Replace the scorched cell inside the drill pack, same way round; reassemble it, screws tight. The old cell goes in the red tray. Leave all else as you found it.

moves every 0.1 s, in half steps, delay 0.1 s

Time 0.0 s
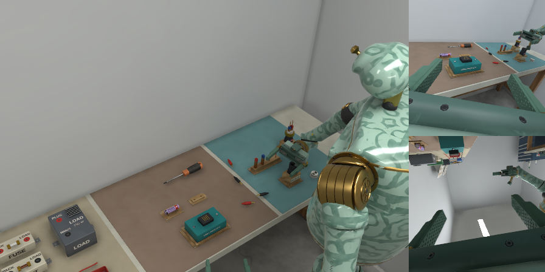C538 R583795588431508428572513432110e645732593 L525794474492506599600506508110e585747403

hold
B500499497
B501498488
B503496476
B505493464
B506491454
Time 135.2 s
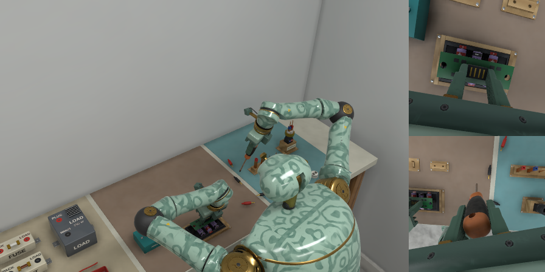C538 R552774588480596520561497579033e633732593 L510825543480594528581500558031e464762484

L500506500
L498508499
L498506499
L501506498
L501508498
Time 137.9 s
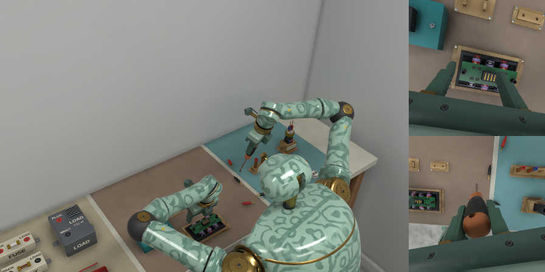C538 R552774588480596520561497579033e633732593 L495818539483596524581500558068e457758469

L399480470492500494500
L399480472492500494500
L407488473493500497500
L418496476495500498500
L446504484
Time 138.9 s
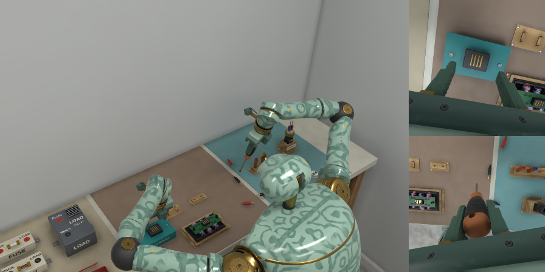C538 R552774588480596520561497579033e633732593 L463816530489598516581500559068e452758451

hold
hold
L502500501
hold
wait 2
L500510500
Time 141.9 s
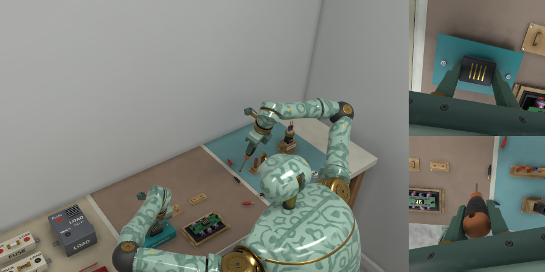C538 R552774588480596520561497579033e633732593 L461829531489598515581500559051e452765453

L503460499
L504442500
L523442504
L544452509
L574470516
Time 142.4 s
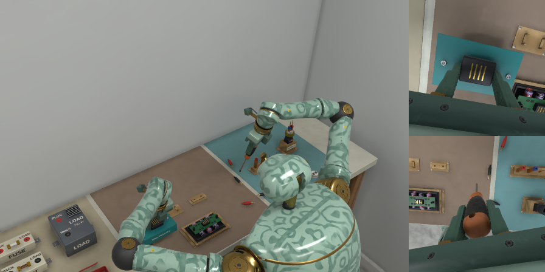C538 R552774588480596520561497579033e633732593 L465817532489598516581500559051e452759454

L598488522e514484552
L605498525
L608500524
L608500524
L606500523
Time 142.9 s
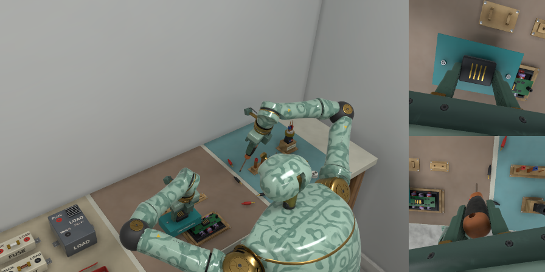C538 R552774588480596520561497579033e633732593 L491815539488598515581501559051e458756473

L590510519
L570520516
L540528509
L514532502501500498500
L503524499
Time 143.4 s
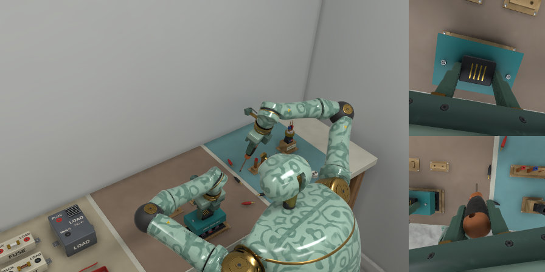C538 R552774588480596520561497579033e633732593 L510820543488598515581501559051e464760485

L499514497
hold
hold
hold
L500500500
L500502500
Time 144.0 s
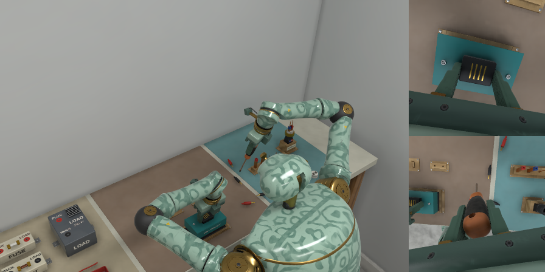C538 R552774588480596520561497579033e633732593 L510823543489598516581500559051e464761485

hold
L501502498
L501504498
L501504498
L500504500
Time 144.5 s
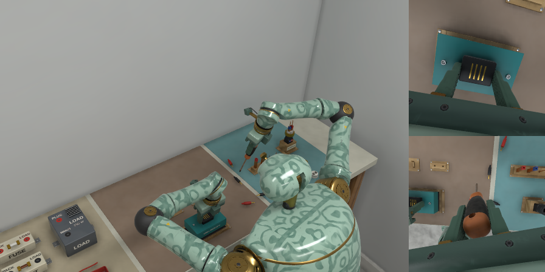C538 R552774588480596520561497579033e633732593 L510824543489598516581500559051e464762485

L500504500
L501502498
L501502498
hold
hold
L501498498
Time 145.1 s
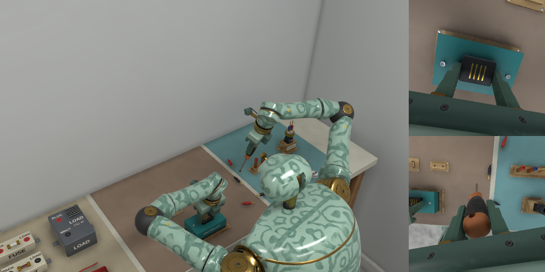C538 R552774588480596520561497579033e633732593 L510825543489598515581500559051e464762485

L501494498
L501490498
L501490498
hold
L500496500
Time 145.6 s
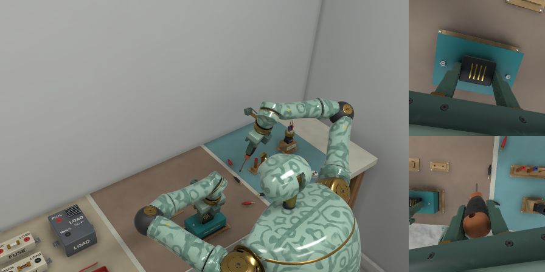C538 R552774588480596520561497579033e633732593 L510823543489598516581500559051e464761484

hold
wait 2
L501500498
L501502498
L501502498500498500500
L500504500
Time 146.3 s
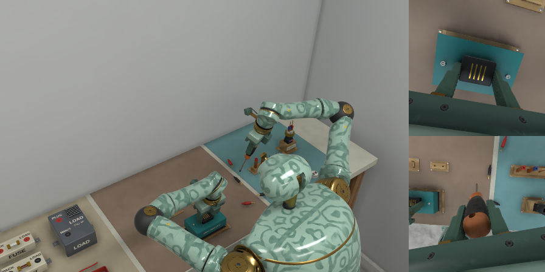C538 R552774588480596520561497579033e633732593 L510824543489598515581500559051e464761484

L500504500
L501504498
L501504498
hold
hold
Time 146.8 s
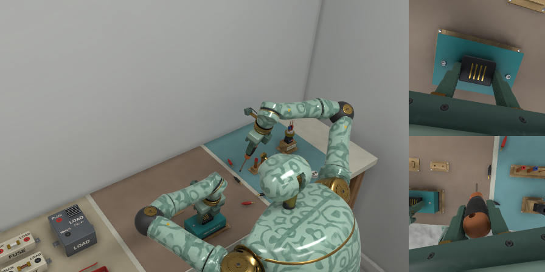C538 R552774588480596520561497579033e633732593 L509825543488598515580500559051e464762485

L501498498
L501494498
L500490500
L502490501
hold
L501496498
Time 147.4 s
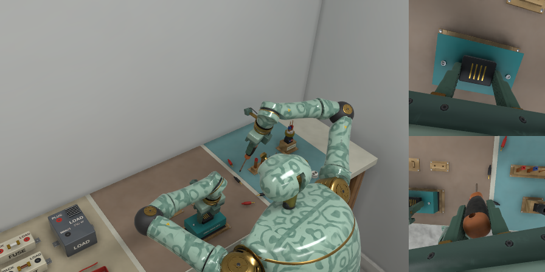C538 R552774588480596520561497579033e633732593 L510823543489598515580500559051e464761485

hold
hold
hold
L501500498
L501502498
L501502498
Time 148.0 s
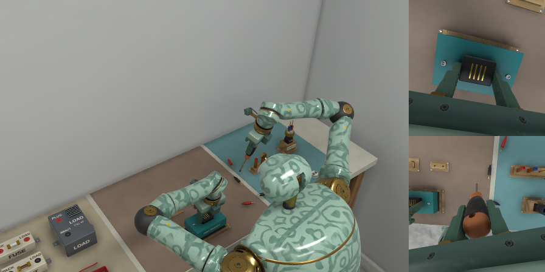C538 R552774588480596520561497579033e633732593 L510823543489598515580500559051e464761484

L501502498
L501504498
L500506500
L500504500
L501502498
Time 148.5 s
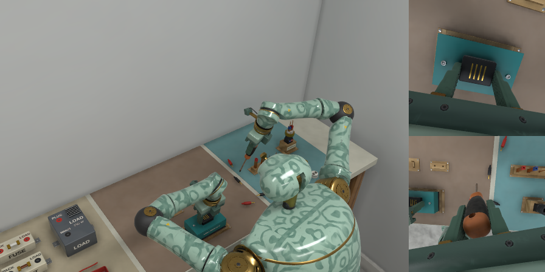C538 R552774588480596520561497579033e633732593 L510825543489598515580500559051e464762484

hold
hold
hold
hold
L501500498
L501504498
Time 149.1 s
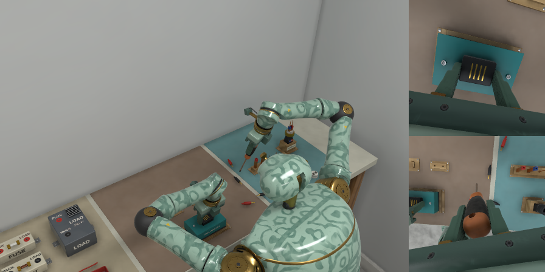C538 R552774588480596520561497579033e633732593 L510825543489598515580500559051e464762484

L500504500
L500504500500502500515
hold
hold
hold
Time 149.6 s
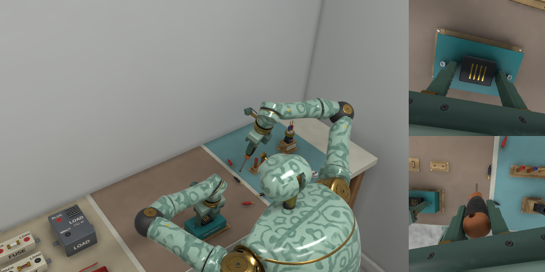C538 R552774588480596520561497579033e633732593 L510826543489598515581500559066e464763484

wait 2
L501486498
L499472497500498500500
L483462488502496501500
L465460475504496502500
L442470458503492503500
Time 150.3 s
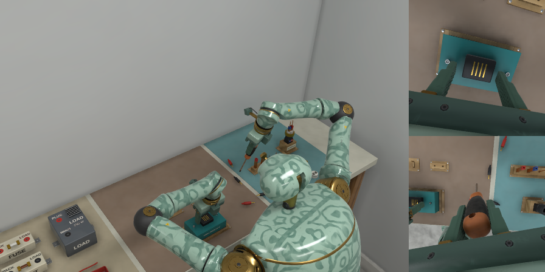C538 R552774588480596520561497579033e633732593 L507820541488598516580500560066e461759480

R499498497 L425482447503488503500
R493500490498500499500 L418486443505488504500
R485502480497502497500 L416488443504488506500
R468506464494504495500 L414488442502488505500
R453508448492504494500 L415488440502488505500
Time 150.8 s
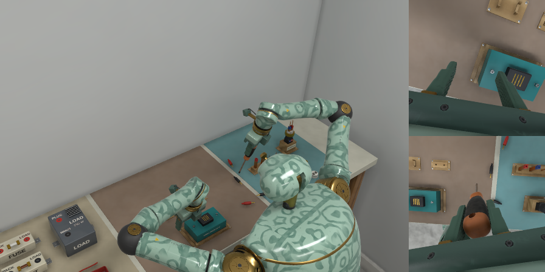C538 R550775585482597518562497579033e628730593 L486815527483597519573500568066e453757455

R446510440491504491500 L415488440504488506500
R445510438489504491500 L417486441505488504500
R445512438489506491500 L417486441505488504500
R443514437489506491500 L416488443504488506500
R444514435489504491500 L421488447502488505500
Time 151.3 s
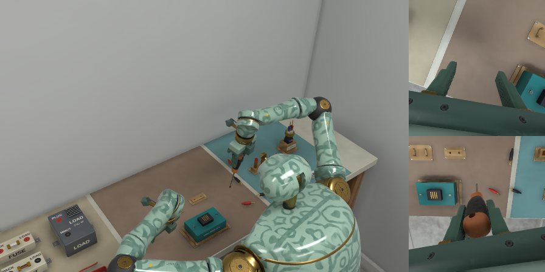C538 R535778569492599509565498576033e604726590 L463812510477595520565500576066e453758428

R445514438488504492500 L430488451502490505500
R450518445490506493500 L454492466503492503500
R460520453492504494500 L477496483
R473518472495502496500 L492498494
R488512488
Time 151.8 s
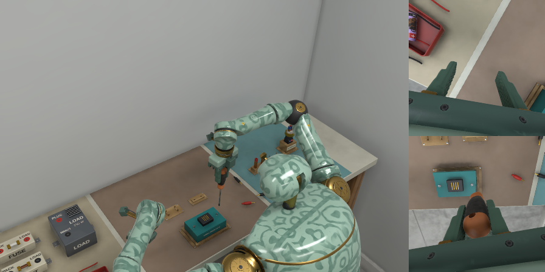C538 R521783554500600501568500573033e585728585 L449810501473594521560499580066e455760418

hold
R503500499 L503498499
hold
hold
R501502498
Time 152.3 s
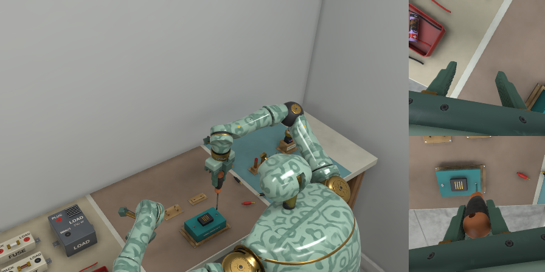C538 R520785553500600500569500573033e585728585 L449810501473594521560500580066e455760418

R502508496
R502514495498500499500
R502516495
R502516496
R501512498
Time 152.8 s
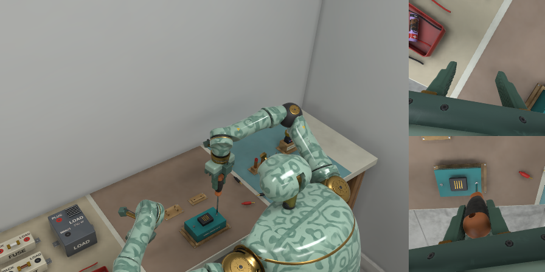C538 R520788552500600500569500573033e584730586 L449810501473594521560500580066e455760418

R501508498
R501508498
hold
hold
R500508500499548502500
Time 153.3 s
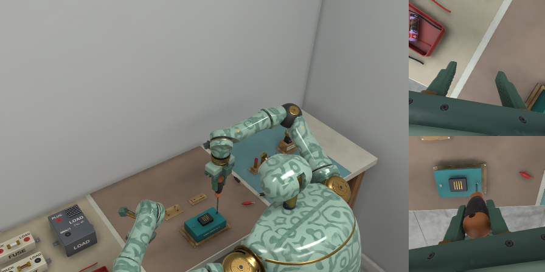C538 R520789552500600500569500573033e584730586 L450810501473594521560500580066e455760418

R502508501499598502500
R502504501500614500500e502500501
R502504501500614500500 Le501492503
R502504501500616500500
R502504501500616500500
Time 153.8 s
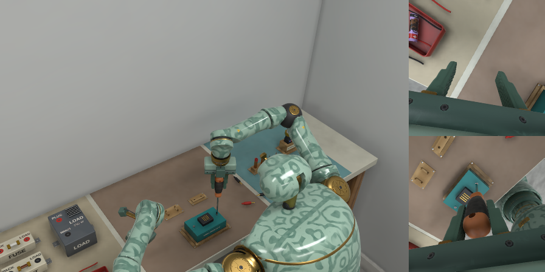C538 R521789552500600500598500480033e584731587 L449810501473594521560500580066e455759418

R500504500501616498500
R500504500501616498500
R503504499501616498500
R503504499500616500500
R502504501500614500500
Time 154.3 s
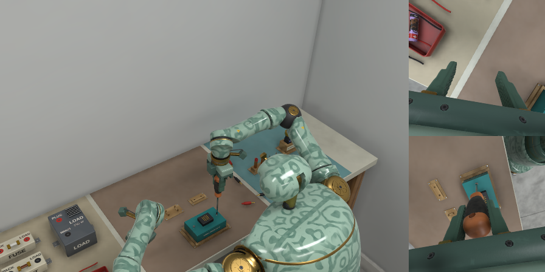C538 R520789552499600500527500404033e584732587 L449810501473594521560500580066e455759418

R502504501499614497500
R503504499499616497500
R503504499501616498500
R503504499498616499500
R503504499498616499500
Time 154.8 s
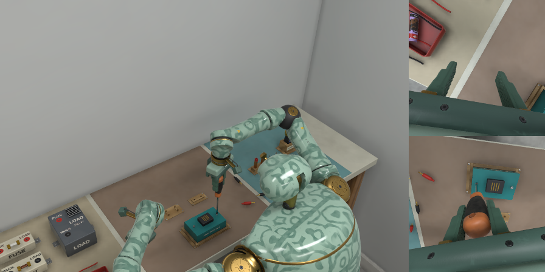C538 R520789552499600500427500432033e583734588 L449810501473594521560500580066e455759418

R503504499498616499500
R501504498499616497500
R501504498498616499500
R503504499498616499500e499504502
R503504499498614499500
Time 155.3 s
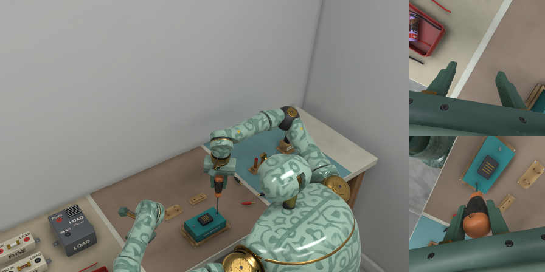C538 R520789552500600500406500534033e583735589 L449810501473594521560500580066e455759418

R501502498498606499500
R501494498498562499500
R501484498498506499500
R501484498500448500500
R501494498500406500500
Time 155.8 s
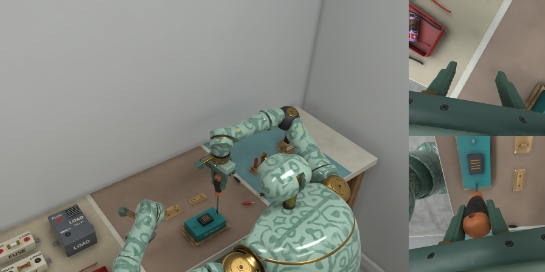C538 R520787552500600500420500561033e583734588 L449810501473594521560500580066e455759418

R500500500500390500500
R502498501500388500500
R503498499500388500500
R501498498500388500500
R501498498500386500500
